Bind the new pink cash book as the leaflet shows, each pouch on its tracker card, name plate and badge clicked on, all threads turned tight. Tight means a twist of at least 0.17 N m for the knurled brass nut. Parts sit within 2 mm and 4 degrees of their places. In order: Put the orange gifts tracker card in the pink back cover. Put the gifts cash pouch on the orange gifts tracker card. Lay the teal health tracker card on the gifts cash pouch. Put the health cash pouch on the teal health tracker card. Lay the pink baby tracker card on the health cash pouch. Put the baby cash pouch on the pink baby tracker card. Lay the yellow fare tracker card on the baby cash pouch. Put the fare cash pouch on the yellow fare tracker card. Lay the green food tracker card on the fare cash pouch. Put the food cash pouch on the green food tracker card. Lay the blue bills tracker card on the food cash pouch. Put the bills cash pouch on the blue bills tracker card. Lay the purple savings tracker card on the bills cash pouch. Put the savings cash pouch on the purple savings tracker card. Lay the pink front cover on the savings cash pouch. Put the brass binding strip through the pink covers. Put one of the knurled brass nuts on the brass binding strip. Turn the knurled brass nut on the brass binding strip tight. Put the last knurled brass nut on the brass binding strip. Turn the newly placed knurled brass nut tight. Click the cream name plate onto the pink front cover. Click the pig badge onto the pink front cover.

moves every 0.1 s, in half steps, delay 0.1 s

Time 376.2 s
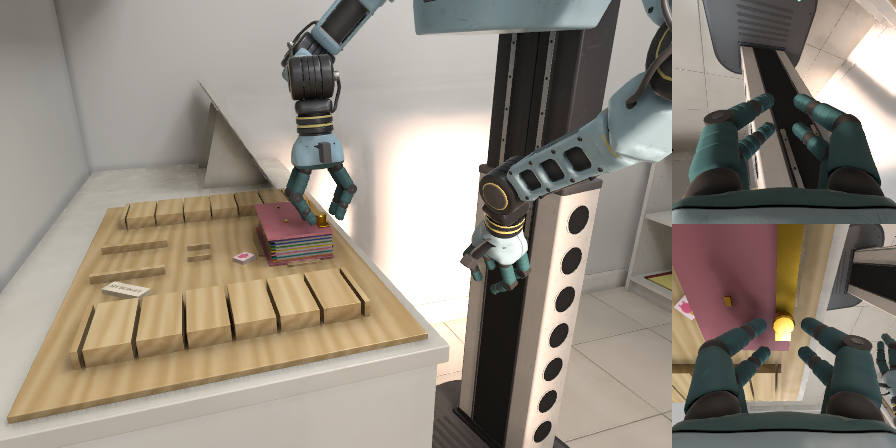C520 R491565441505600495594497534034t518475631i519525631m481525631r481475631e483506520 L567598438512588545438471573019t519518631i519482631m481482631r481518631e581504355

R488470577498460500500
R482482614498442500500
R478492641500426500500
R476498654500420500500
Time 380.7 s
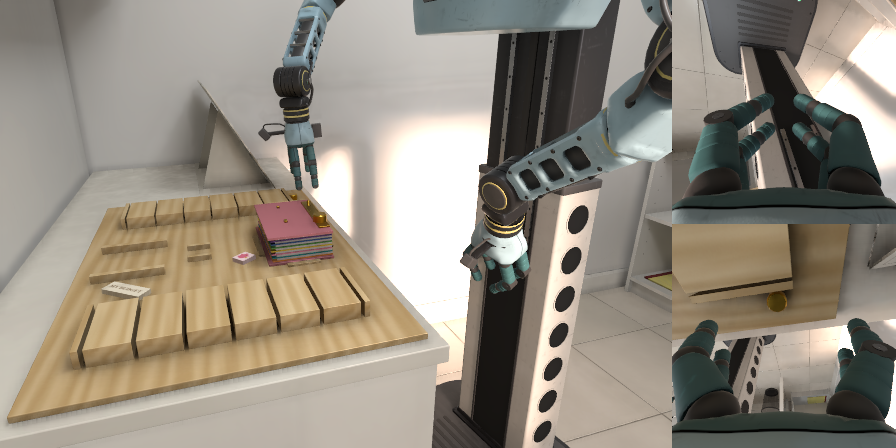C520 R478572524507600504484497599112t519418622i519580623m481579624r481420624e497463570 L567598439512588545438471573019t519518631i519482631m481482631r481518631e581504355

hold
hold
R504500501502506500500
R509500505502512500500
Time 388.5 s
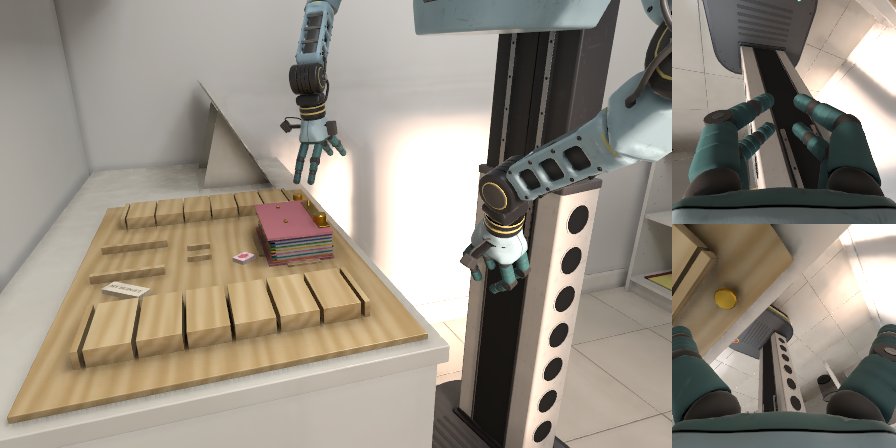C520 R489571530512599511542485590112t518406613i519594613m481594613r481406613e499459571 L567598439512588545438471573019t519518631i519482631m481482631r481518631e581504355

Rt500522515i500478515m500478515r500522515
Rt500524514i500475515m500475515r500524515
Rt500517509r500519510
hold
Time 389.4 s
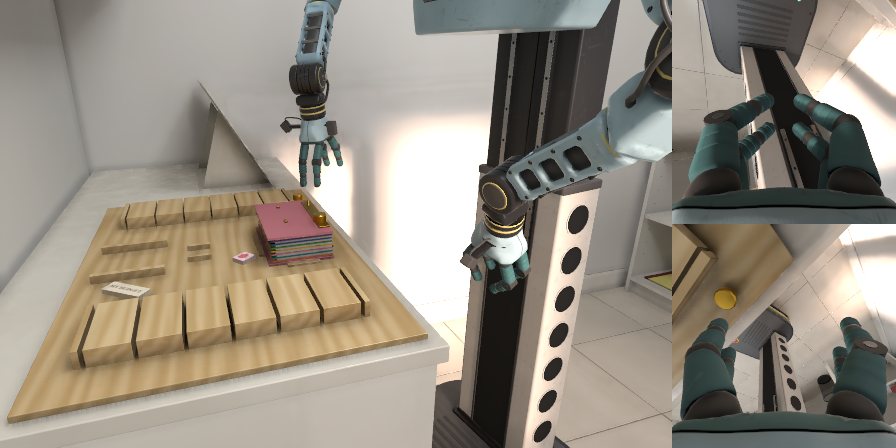C520 R489571530512599511542485590112t518435631i519565631m481566631r481435631e499459571 L567598439512588545438471573019t519518631i519482631m481482631r481518631e581504355

R491504491496478501500t500511500i500489500m500489500r500511500
R484506486494468499500t500511500i500489500m500488500r500511500
R477510481490454500500t500511500i500488500m500488500r500512500
R472512476488442500500t500511500i500489500m500488500r500511500
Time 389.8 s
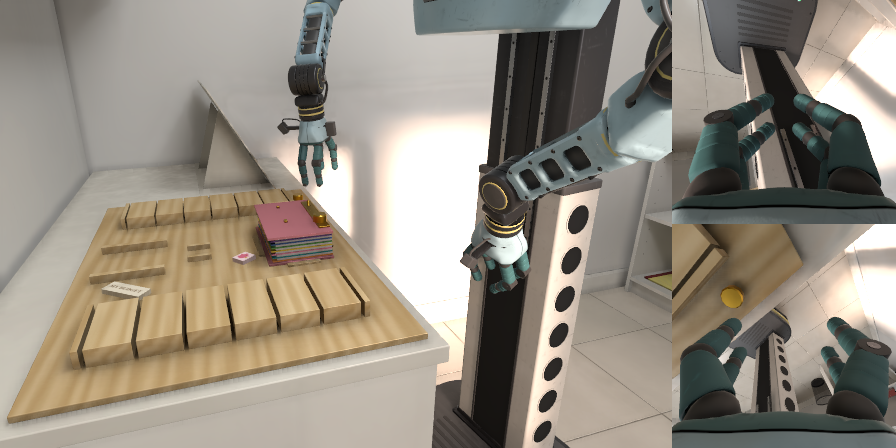C520 R487572529511599510529487595081t518452631i519550631m481549631r481451631e498460571 L567598439512588545438471573019t519518631i519482631m481482631r481518631e581504355

R467514473486434500500t500511500i500489500m500488500r500511500
R465514471486432500500t500511500i500489500m500488500r500511500
R470512474486440500500t500512500i500489500m500488500r500512500
R474510480488450500500t500511500i500488500m500488500r500512500
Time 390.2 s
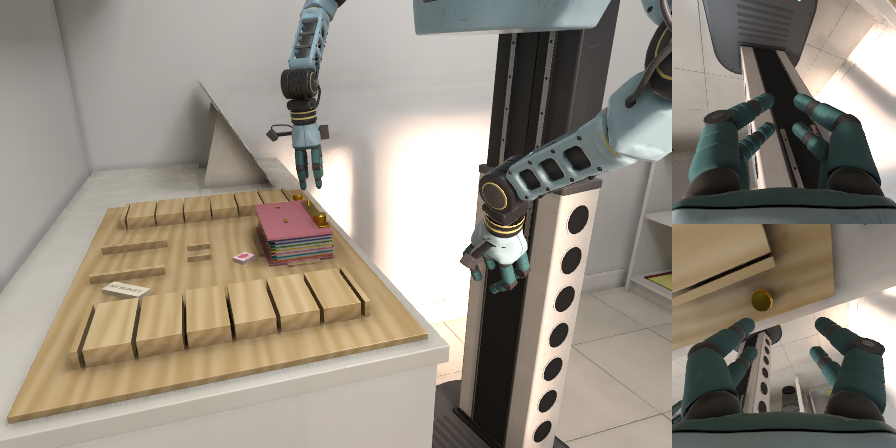C520 R481574524508599506493495600055t518465631i519537631m481535631r481463631e496464570 L567598439512588545438471573019t519518631i519482631m481482631r481518631e581504355

R483506484492464501500t500505500i500490500m500495500r500506500
R490504489494476501500t500504500i500494500m500495500r500506500
Rt500504499i500495499m500494499r500506499
R500500498t500514496i500482494m500480494r500520494
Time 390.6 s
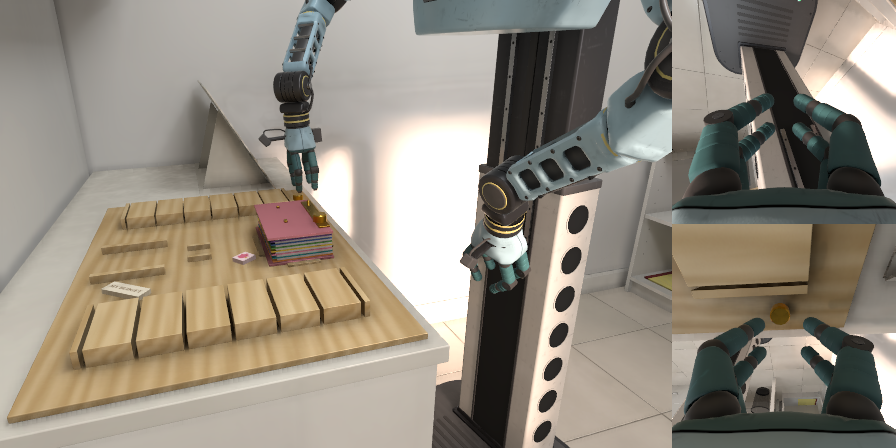C520 R478575522508600503474499596038t518473631i519527632m481528631r481471631e496466569 L567598439512588545438471573019t519518631i519482631m481482631r481518631e581504355

R500498500500498500500t500501500i500499500m500499500r500502500
hold
hold
Ri500504501
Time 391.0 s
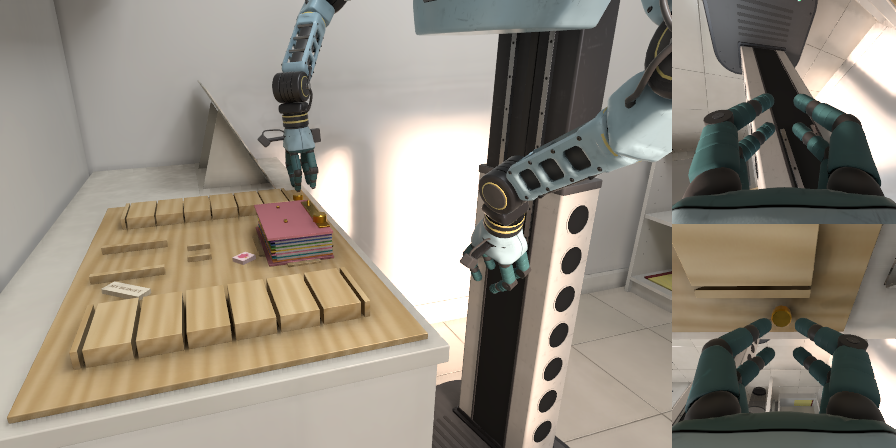C520 R478575522508600502471500596030t518477631i519523631m481522631r481478631e496466569 L567598439512588545438471573019t519518631i519482631m481482631r481518631e581504355

R504500499r500498500
R506504499
R508508497
R508510497
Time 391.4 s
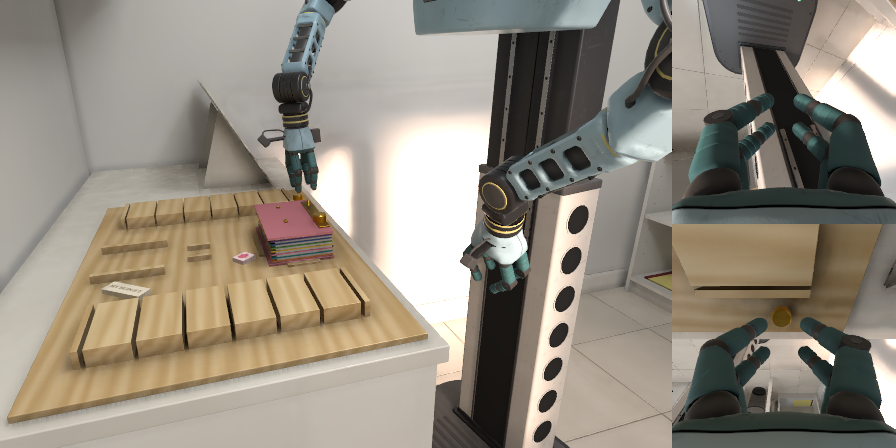C520 R478576522508600502471500596033t518475631i519525631m481525631r481475631e496466569 L567598439512588545438471573019t519518631i519482631m481482631r481518631e581504355

R506510499
R504510499
R502512500
R502512500
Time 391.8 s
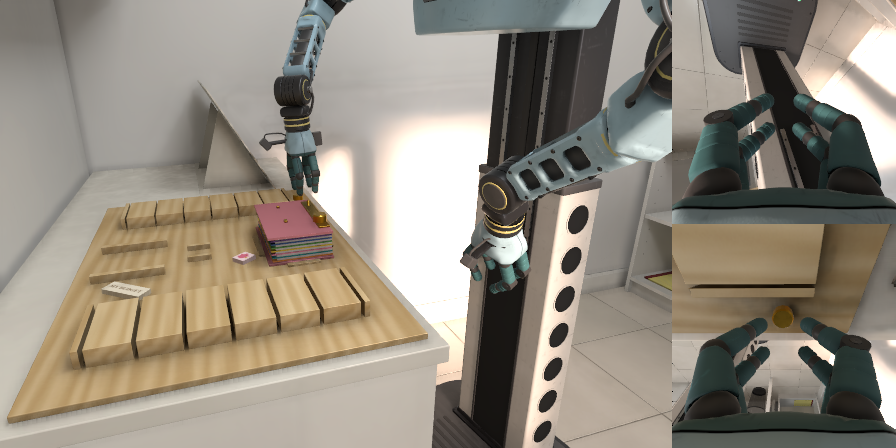C520 R479578521508600502471500596033t518475631i519525631m481525631r481475631e495468569 L567598439512588545438471573019t519518631i519482631m481482631r481518631e581504355

R502512500
R502512500
R502512500
R502512500
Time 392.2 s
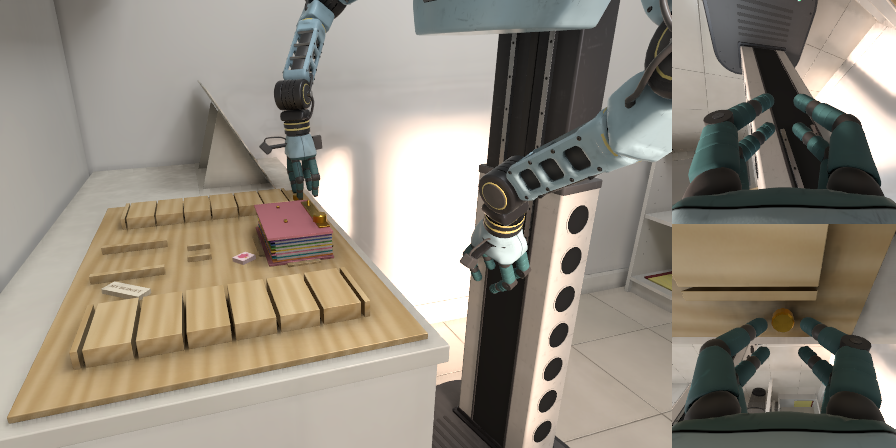C520 R479580521508600502471500596033t518475631i519525631m481525631r481475631e495469568 L567598439512588545438471573019t519518631i519482631m481482631r481518631e581504355

R502512500
R502512500
R502498500
Rt500499500
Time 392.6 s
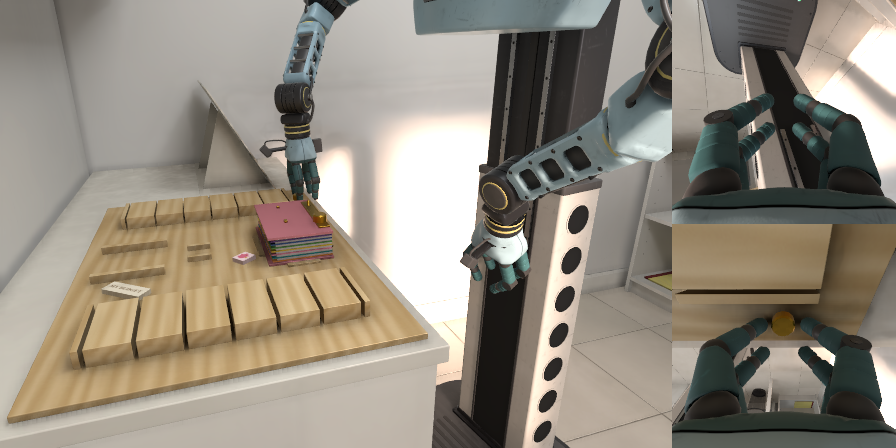C520 R479581521507600502471500596033t518476631i519525631m481525631r481475631e495470568 L567598438512588545438471573019t519518631i519482631m481482631r481518631e581504355

hold
hold
hold
hold
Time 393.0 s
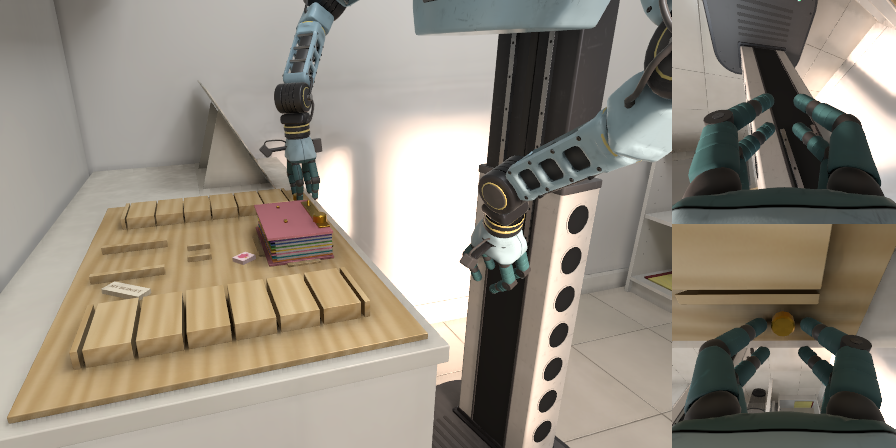C520 R478581521508600502471500596034t518475631i519525631m481525631r481475631e495470568 L567598439512588545438471573019t519518631i519482631m481482631r481518631e581504355

Rt500505500i500495500m500495500r500505500
Rt500510500
Rt500505500i500495500m500495500r500505500
Rt500505500i500495500m500495500r500505500
Rt500501500i500499500m500495500r500505500
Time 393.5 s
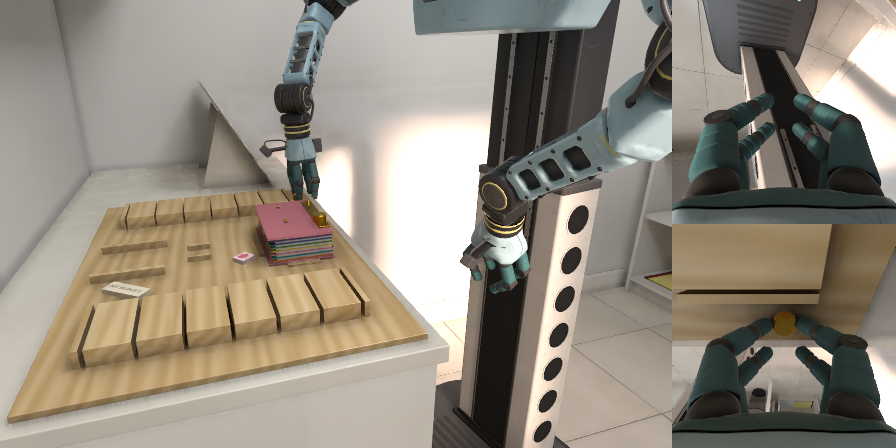C520 R478581521508600502471500596023t518482631i519521631m481521631r481479631e495470568 L567598439512588545438471573019t519518631i519482631m481482631r481518631e581504355

R504500499i500499500m500499500r500501500
R504502499t500504498i500494498m500495498r500504498
Rt500507497i500488496m500491496r500508496
Rt500509497i500485495m500489496r500511496
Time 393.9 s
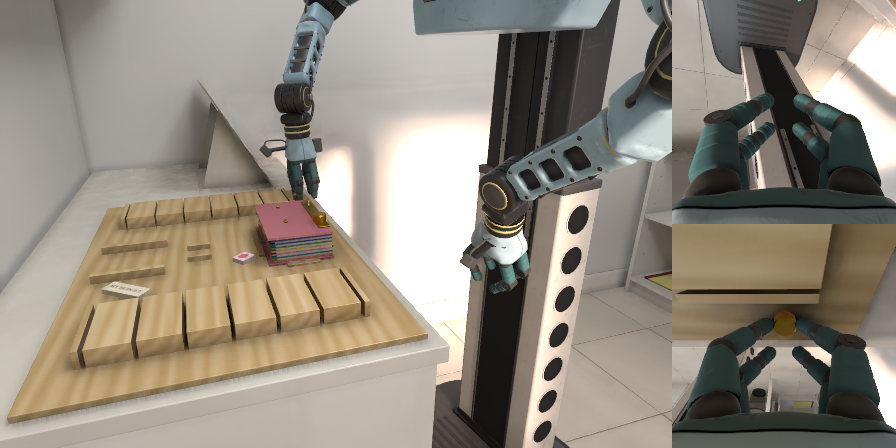C520 R479581521507600502471500596022t518482631i519520631m481517631r481483631e495470568 L567598439512588545438471573019t519518631i519482631m481482631r481518631e581504355

R502502500i500486495
Rm500495498
hold
hold
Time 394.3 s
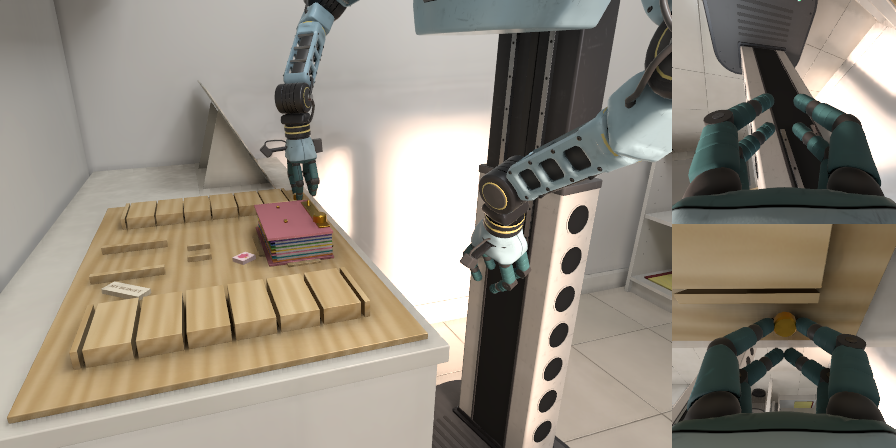C520 R479581521507600502471500596020t518484630i519519631m481507627r481493627e495470568 L567598439512588545438471573019t519518631i519482631m481482631r481518631e581504355

R502488500
R502472500
R502442498500498500500
R501420494500492500500
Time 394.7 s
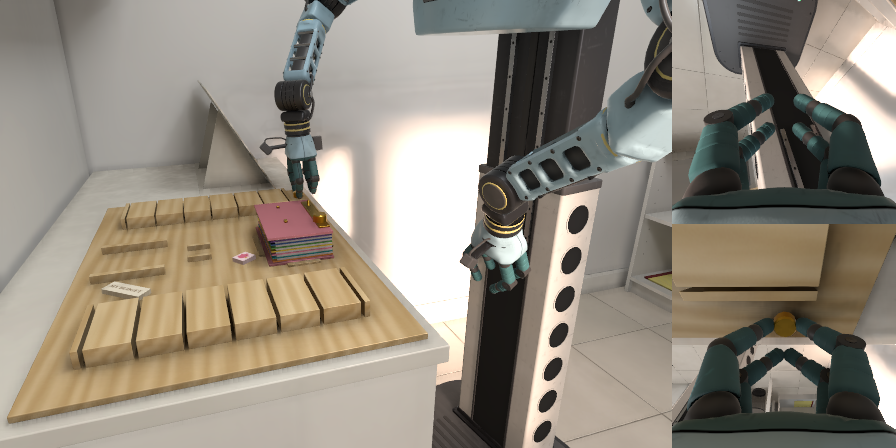C520 R479577521507600502471500596020t518483631i519519631m481507627r481493627e495467569 L566598439512588545438471573019t519518631i519482631m481482631r481518631e581504355

R500418474500462500500
R500432449500428500500
R497456430500398500500
R495478418500382500500
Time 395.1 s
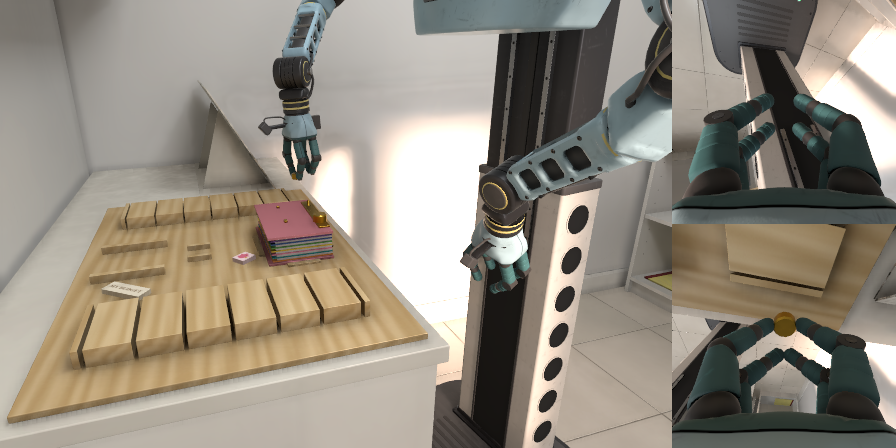C520 R478566517506600504448500586019t518483631i519519631m481507627r481493627e496463570 L567598439512588545438471573019t519518631i519482631m481482631r481518631e581504355

R494490414500374500500
R496494412500370500500
R496496412500370500500
R498496411500370500500
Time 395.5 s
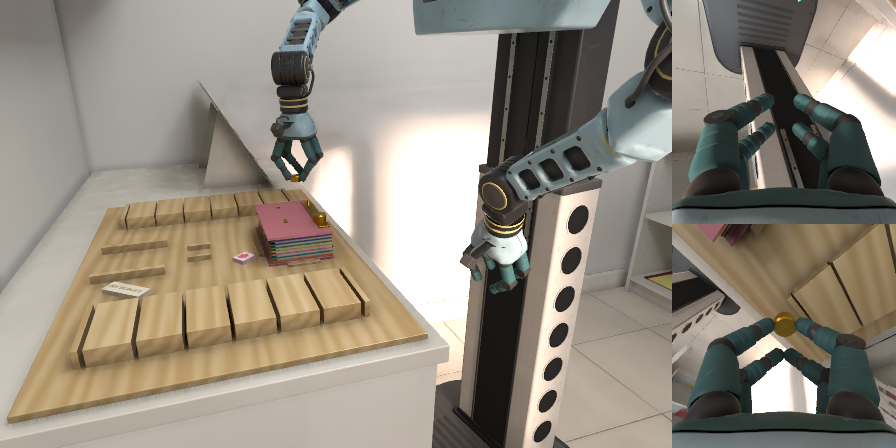C520 R477565502503600508405500530019t518483631i519519631m481507627r481493627e492473565 L566598438512588545438471573019t519518631i519482631m481482631r481518631e581504355

R498496411498370500500
R496496414498370500500e465542445
R496496414498370500500
R496496414498372502500
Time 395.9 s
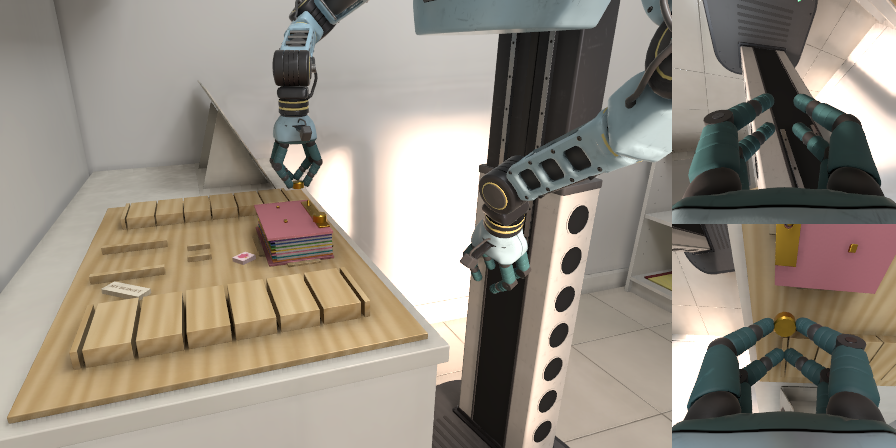C520 R476564488497600507410500457019t518483631i519519631m481507627r481493627e486483557 L567598438512588545438471573019t519518631i519482631m481482631r481518631e581504355

R497496415498374502500
R497496419500378500500
R497496430500392500500
R497496442500410500500
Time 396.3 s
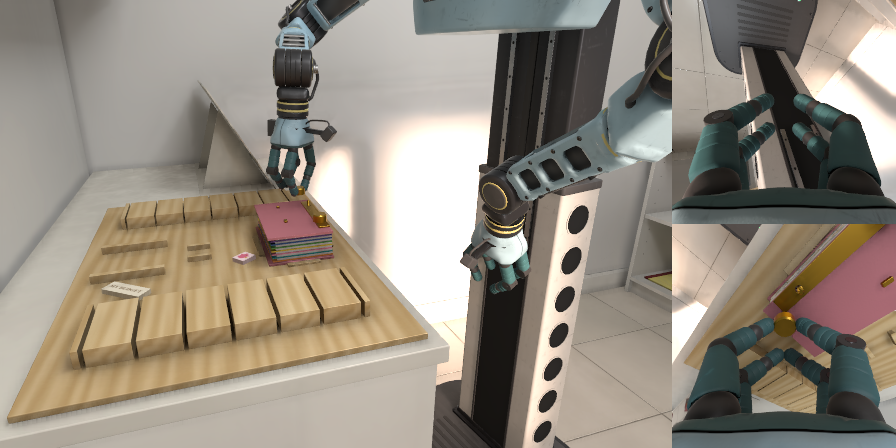C520 R475564472493600503468500405019t518483631i519519631m481507627r481493627e480488544 L567598438512588545438471573019t519518631i519482631m481482631r481518631e581504355

R499496458498436500500
R500496472498458500500e484494476
R502498486498478500500e488492486
R501498496500490500500
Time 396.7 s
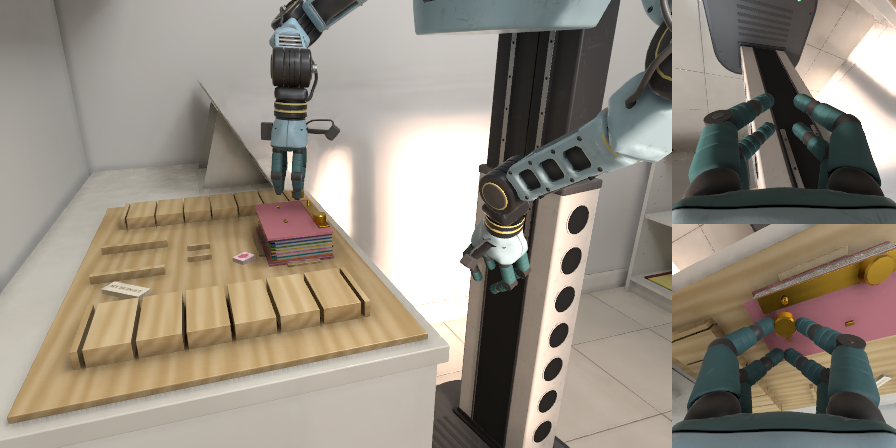C520 R474564466493600500497500400019t518483631i519519631m481507627r481493627e477489540 L567598438512588545438471573019t519518631i519482631m481482631r481518631e581504355

hold
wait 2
R504500501
R508500501
R512500500
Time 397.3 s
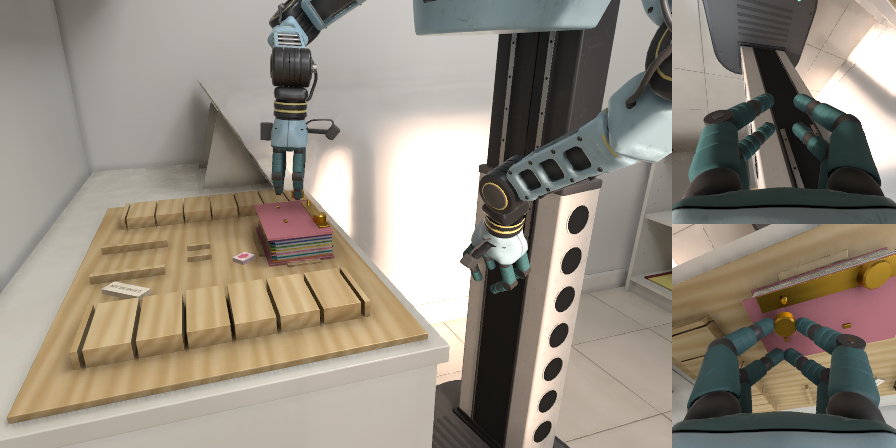C520 R474563466493600500499500400019t518483631i519519631m481507627r481493627e476488540 L567598438512588545438471573019t519518631i519482631m481482631r481518631e581504355

R514498500
R516498501
R516500501
R516500501
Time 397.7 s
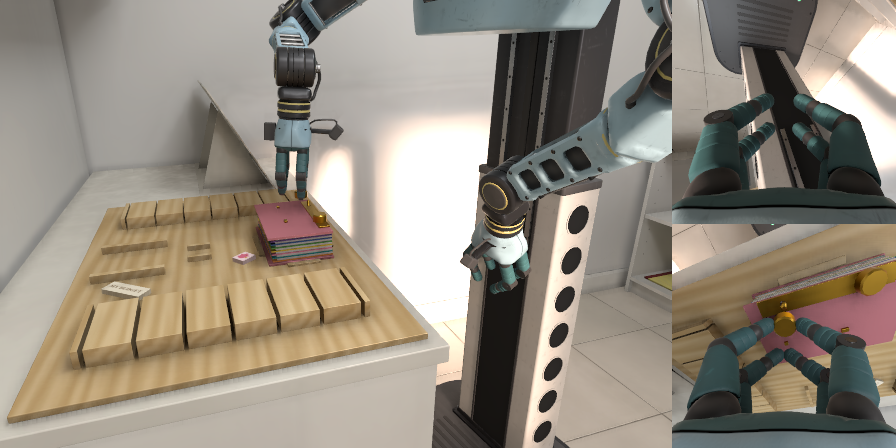C520 R476563466493600500499500400019t518483631i519519631m481507627r481493627e477488540 L567598438512588545438471573019t519518631i519482631m481482631r481518631e581504355

R516500501
R514502500
R510508500
R506510501
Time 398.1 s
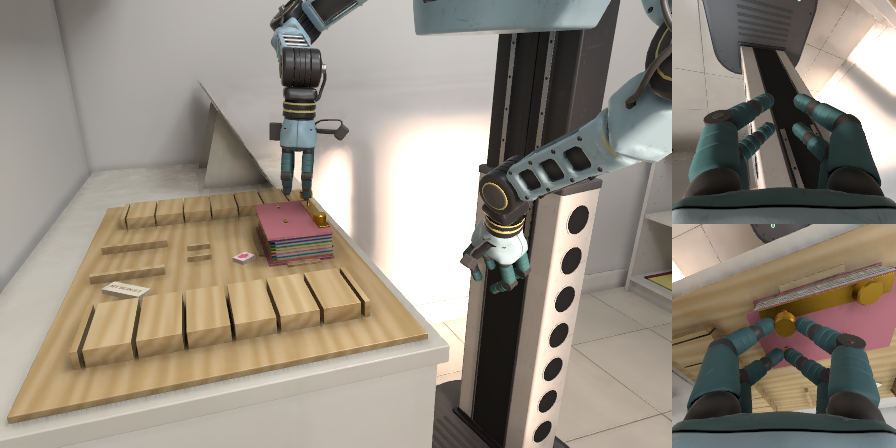C520 R479564466493600500499500400019t518483631i519519631m481507627r481493627e477489539 L567598438512588545438471573019t519518631i519482631m481482631r481518631e581504355

R504512501
R502512500
R502514500
R502514500
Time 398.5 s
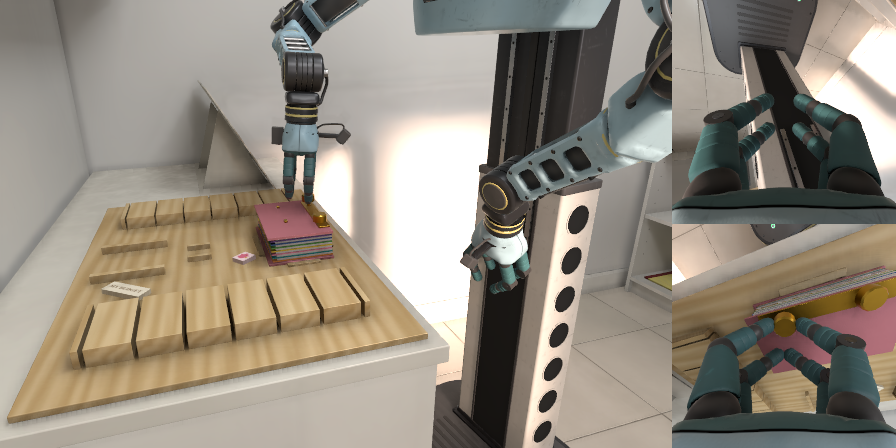C520 R479566466493600500499500400019t518483631i519519631m481507627r481493627e477490539 L567598438512588545438471573019t519518631i519482631m481482631r481518631e581504355

R502512500
R502510500
R502498502
hold
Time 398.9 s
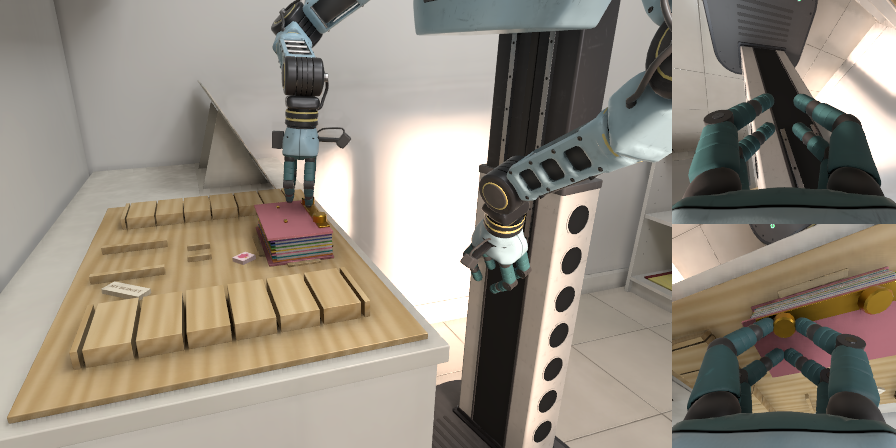C520 R480567466493600500499500400019t518483631i519518630m481507627r481493627e477490539 L567598439512588545438471573019t519518631i519482631m481482631r481518631e581504355

hold
hold
hold
hold
R501498504500518500500i500489497m500500501r500500501
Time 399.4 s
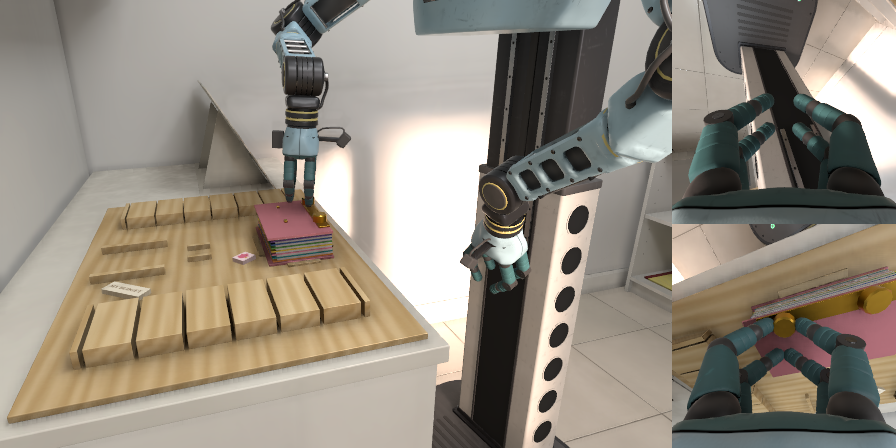C520 R479567466493600500499500400019t518483631i519519630m481507627r481493627e477490539 L567598438512588545438471573019t519518631i519482631m481482631r481518631e581504355

R501498506500542500500t500505498i500492498m500503501r500497501
R504498512500580500500t500506498
R508498515500614500500i500491497
R511500517500636500500t500507498i500489497m500499500r500501500
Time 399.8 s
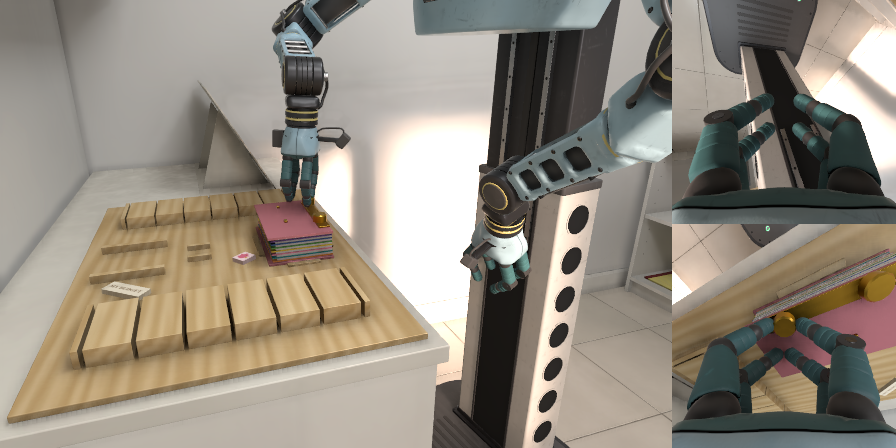C520 R480567467493600502471500404020t518483631i519519631m481509628r481490628e479492540 L567598438512588545438471573019t519518631i519482631m481482631r481518631e581504355

R515500516500646500500t500508497i500487496m500497499r500503499
R518498513500648500500t500509497i500485495m500495498r500505498
R520498509500648502500t500511496i500484494m500494497r500506497
R521498505500648500500t500512496i500482493m500493497r500506497
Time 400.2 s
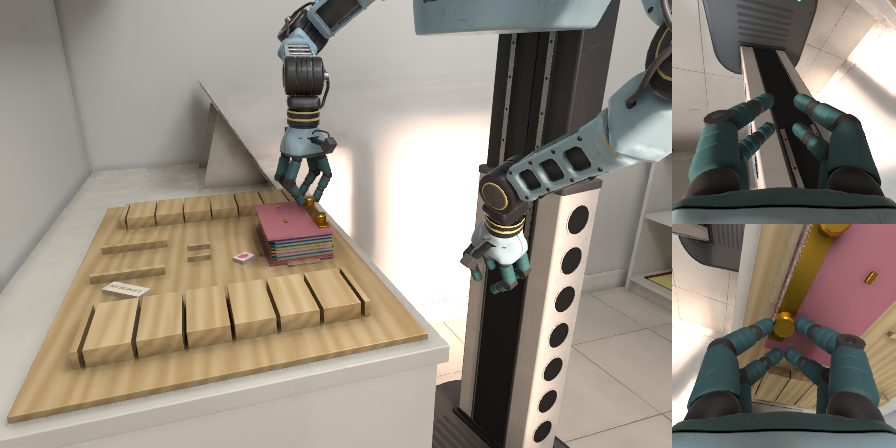C520 R482567469496600506415500447019t518483631i519519631m481507627r481492628e481494541 L567598438512588545438471573019t519518631i519482631m481482631r481518631e581504355

R522498500500648500500t500513495i500481493m500493497r500507497
R522498497500650500500
R519498491500650500500e531532501
R516498487500650500500e535534503
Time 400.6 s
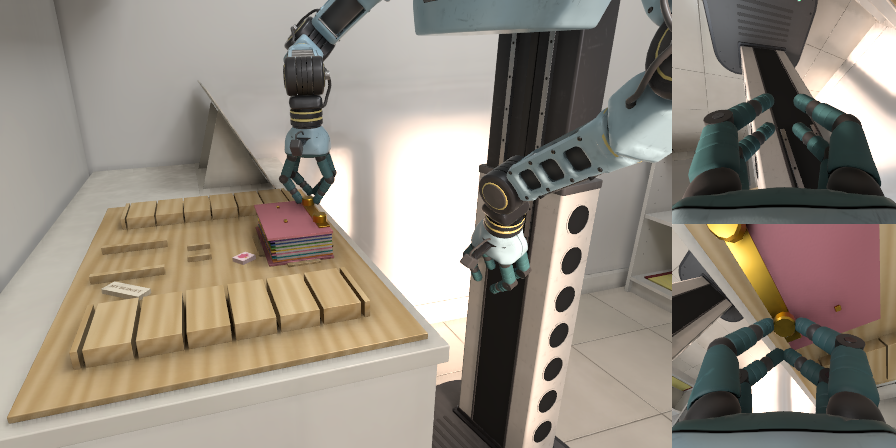C520 R485567470502600507408500540019t518483631i519518631m481506627r481494627e486500541 L567598438512588545438471573019t519518631i519482631m481482631r481518631e581504355

R514498486500648500500
R512498484498648500500
R507498481500650500500
R503498481500650502500
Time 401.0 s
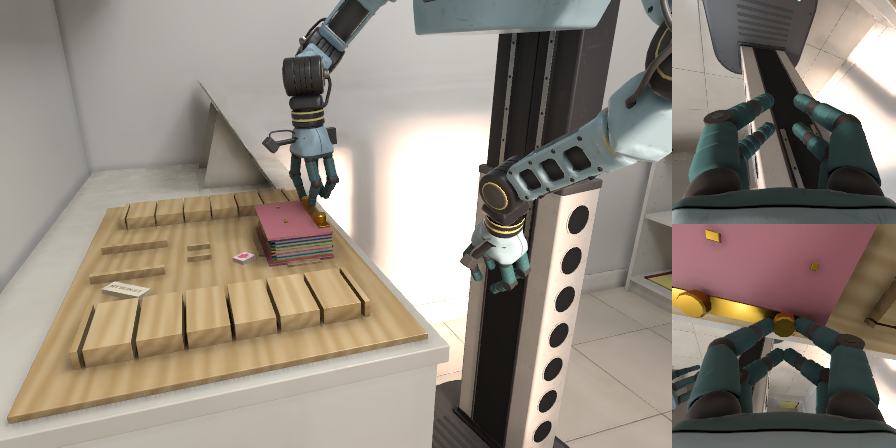C520 R488567467507600502470500595018t518483631i519518631m481506627r481494627e492505541 L567598438512588545438471573019t519518631i519482631m481482631r481518631e581504355

R499498480500650502500
R495498483498648502500
R490498485498648500500e549536492
R486498488498648500500e555538489
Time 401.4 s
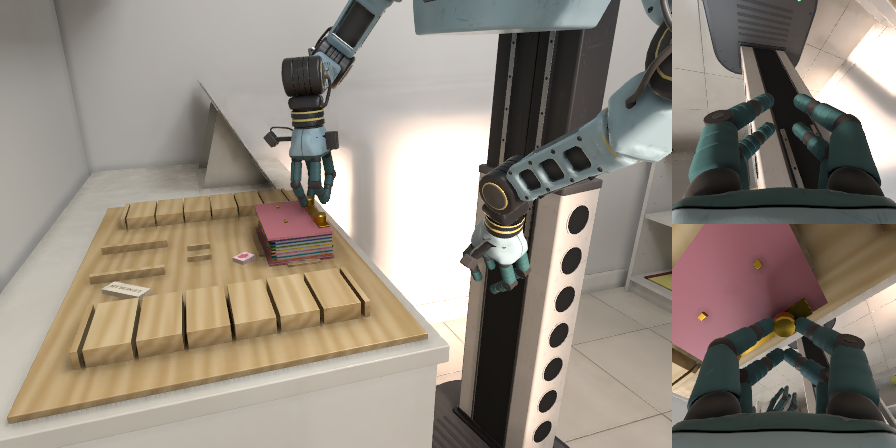C520 R487567464506600498543499590019t518484631i519518631m481506627r481494627e497509540 L567598438512588545438471573019t519518631i519482631m481482631r481518631e581504355

R484498490500650500500e551534488
R483498495500650502500e537524490
R482498499500650502500e519510495
R482498503500648502500e504502501
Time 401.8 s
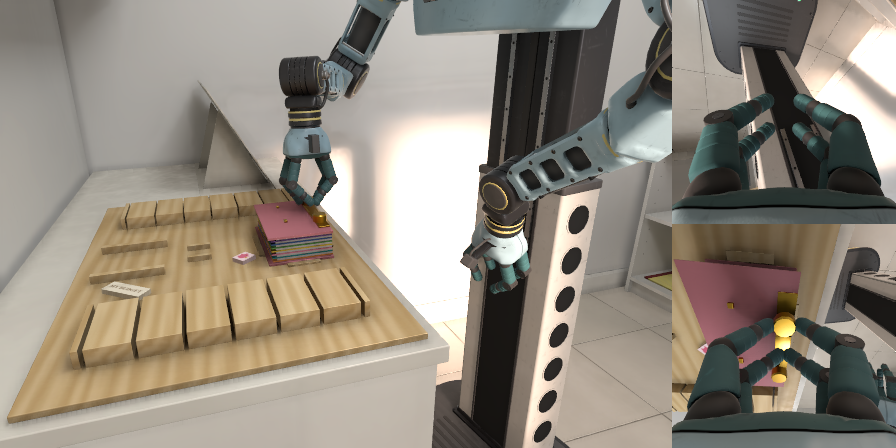C520 R484567462502600493597500526018t518484631i519518631m481506627r481494627e505515539 L567598438512588545438471573019t519518631i519482631m481482631r481518631e581504355

R483498507500648502500e494496503
R483498511500648500500e487492506
R486498514500646500500e485490506
R492498515498626500500e497498505
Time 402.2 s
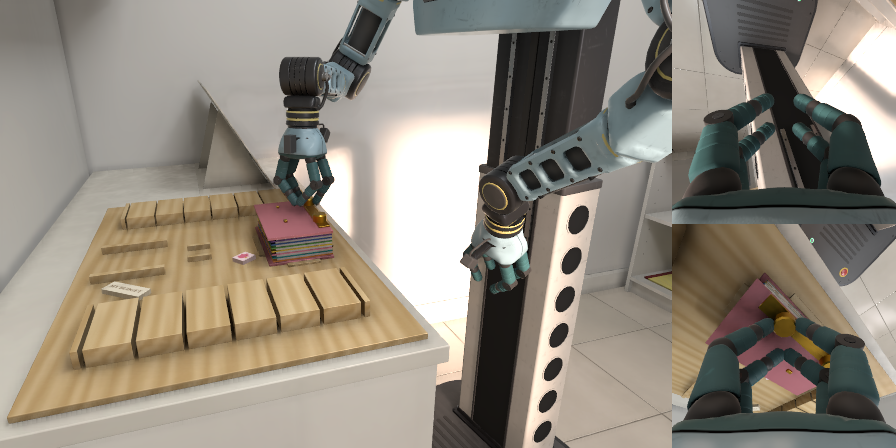C520 R481567463496600495577500436018t518484631i519518631m481506627r481494627e504514539 L567598438512588545438471573019t519518631i519482631m481482631r481518631e581504355

R496498513500600500500e510506498
R499498508500562500500
hold
hold
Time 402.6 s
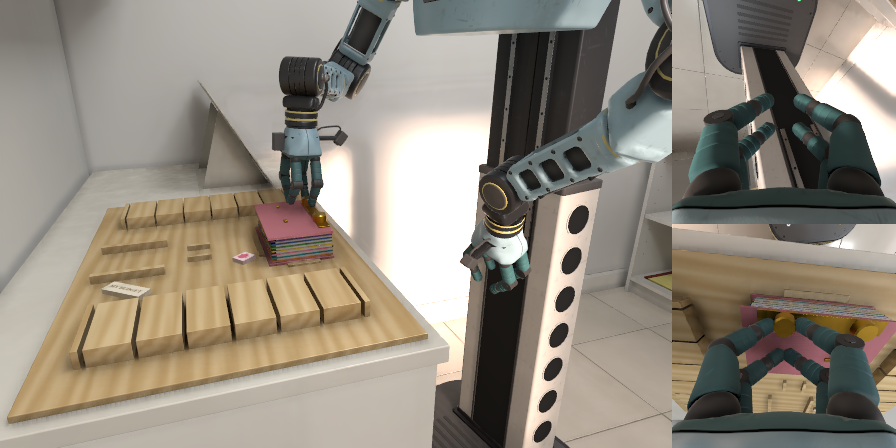C520 R480567465493600498533500405018t518484631i519518631m481506627r481494627e506515539 L567598438512588545438471573019t519518631i519482631m481482631r481518631e581504355

hold
hold
R502494500500494500500t500509497i499485495m500495498r500505498
R502492500500486500500t500503499i500495498m500498499r500502499
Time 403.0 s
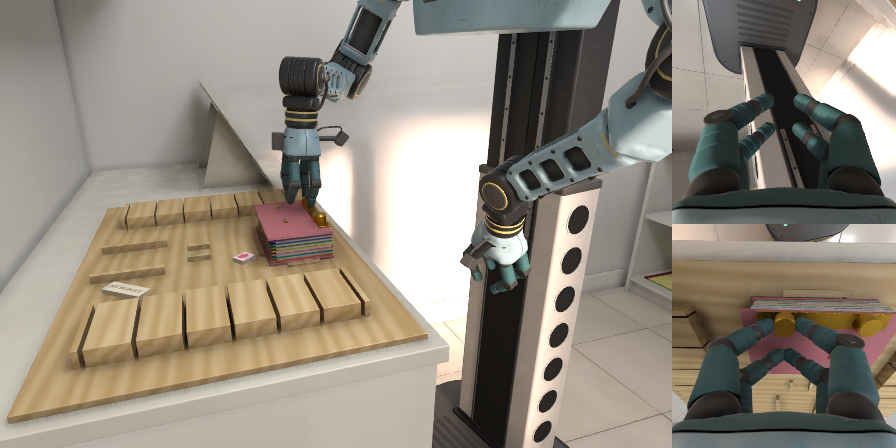C520 R480567465493600498531500405019t518484631i519518631m481506627r481494627e506515539 L567598438512588545438471573019t519518631i519482631m481482631r481518631e581504355

R504492497500470502500t500499500i500501500m500501500r500499500
R505494493500448502500t500497500i500503500m500503500r500497500
R509496491500414500500t500495500i500504500m500505500r500495500
R512498488502384500500t500494500i500506500m500511502r500489502
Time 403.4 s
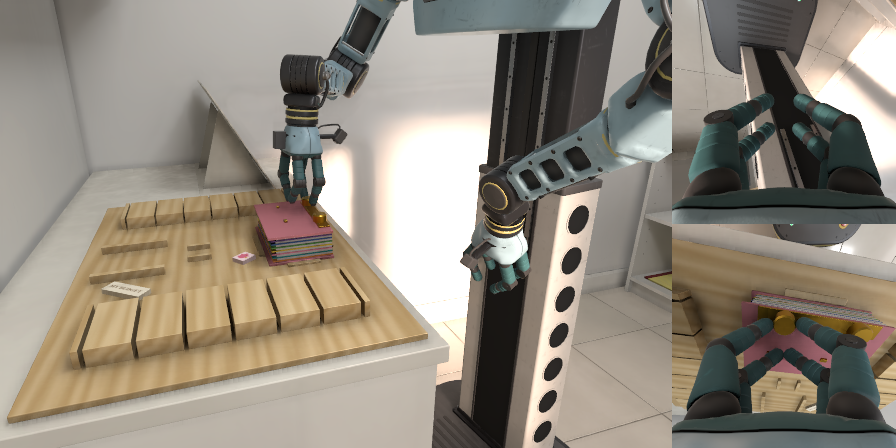C520 R480566464493600496555500417025t518480631i519521631m481508627r481491627e503513540 L567598438512588545438471573019t519518631i519482631m481482631r481518631e581504355

R514500488502364500500i500502500m500512503r500488503
R517500491500356500500t500498500m500511503r500489503
R519500495500352500500m500508502
R522498500500352500500r500496501
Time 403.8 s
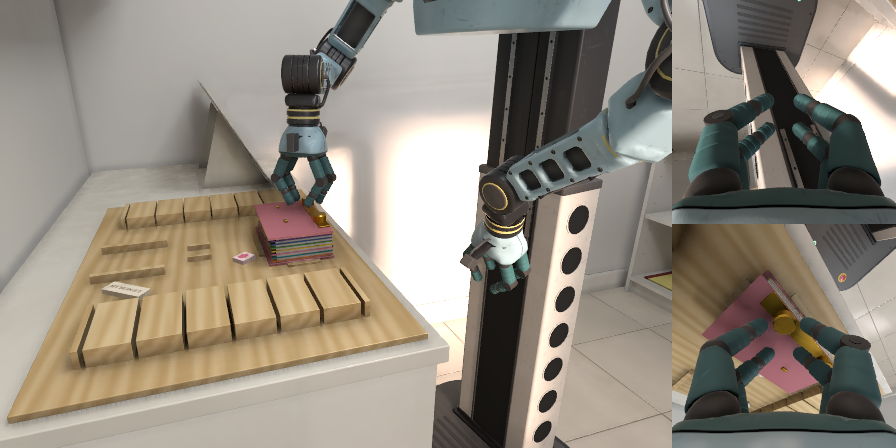C520 R482567462497600494596501471032t518476631i519524631m481520630r481480630e497509541 L567598438512588545438471573019t519518631i519482631m481482631r481518631e581504355

R523498502500352500500m500503501
R521498507500352500500r500498501
R518500511502352500500
R516500514502352500500
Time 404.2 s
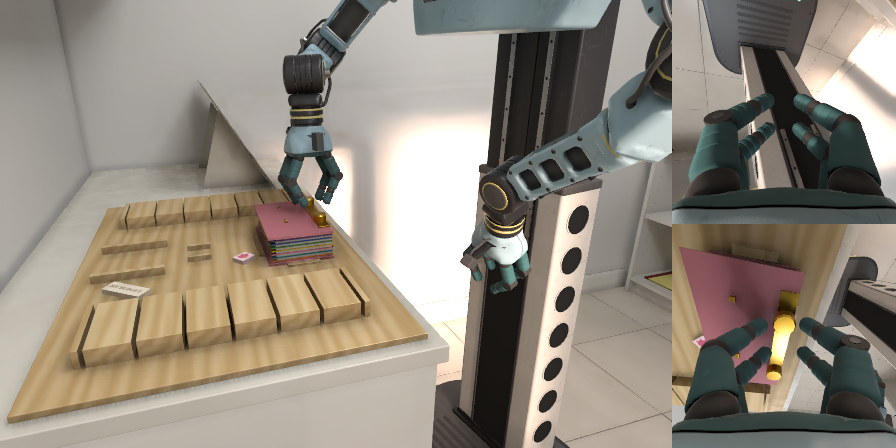C520 R486566462503600494584501554032t518476631i519524631m481523631r481477631e490504541 L567598438512588545438471573019t519518631i519482631m481482631r481518631e581504355

R513500516502352500500
R509498519500352498500
R505498521500352498500
R502498522500350500500
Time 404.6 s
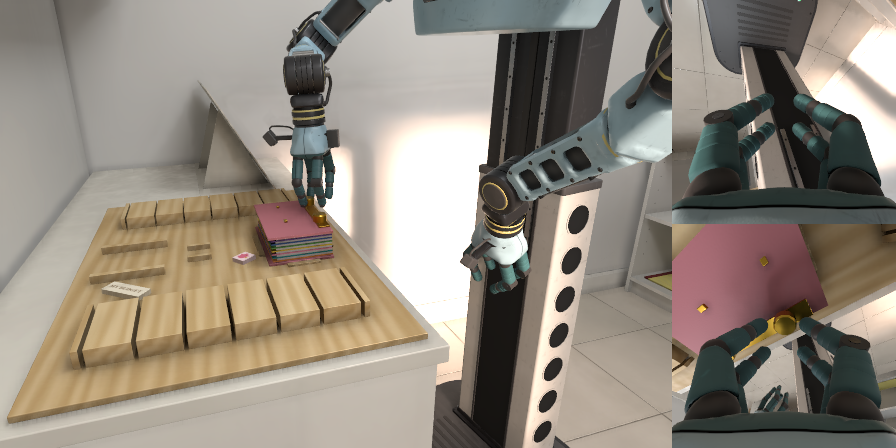C520 R487566465506600499515500599032t518476631i519524631m481523631r481476631e485499541 L567598438512588545438471573019t519518631i519482631m481482631r481518631e581504355

R497498521500350500500
R493498517500352500500
R490500516500352500500
R486500514500352500500
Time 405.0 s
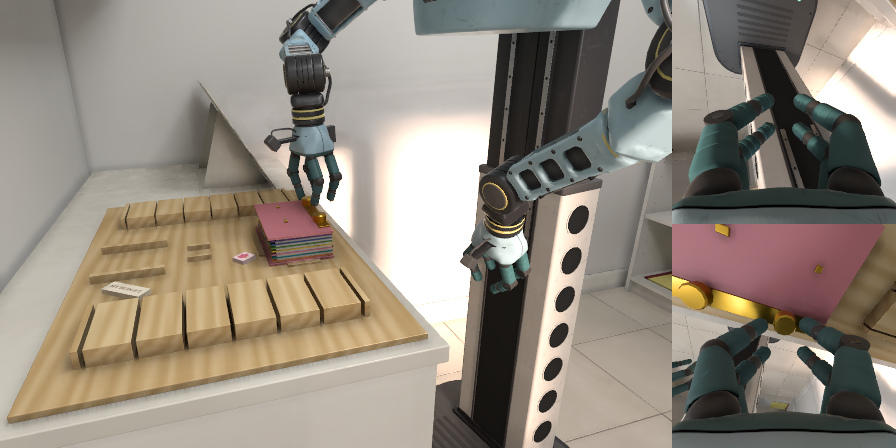C520 R486566469504600505427500569032t518476631i519524631m481523631r481476631e481494540 L567598438512588545438471573019t519518631i519482631m481482631r481518631e581504355

R483500511502352500500
R483498505502352500500
R482498501500352500500
R481498497500352500500
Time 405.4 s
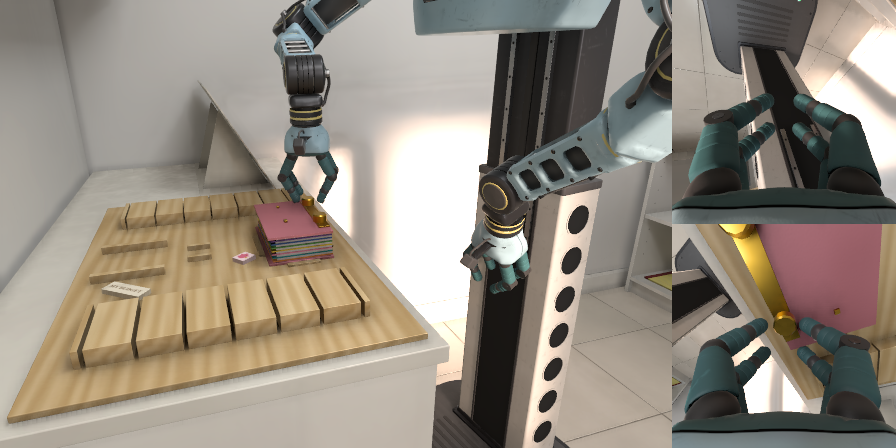C520 R484567470500600507400500501032t518476631i519524631m481523631r481476631e478491539 L567598438512588545438471573019t519518631i519482631m481482631r481518631e581504355

R483498495500352500500
R486498490500356502500
R490500489500374502500
R494502489500402500500
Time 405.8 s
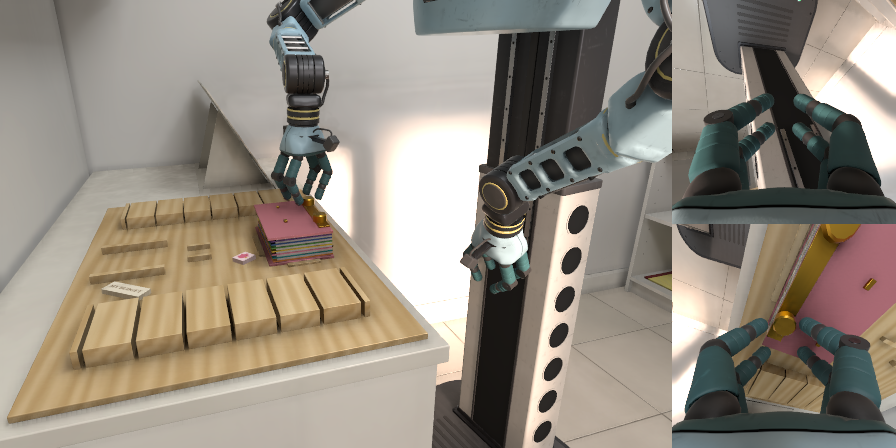C520 R481566469494600505433500426032t518476631i519524631m481523631r481476631e475487538 L567598438512588545438471573019t519518631i519482631m481482631r481518631e581504355

R497502492500438500500
hold
hold
hold
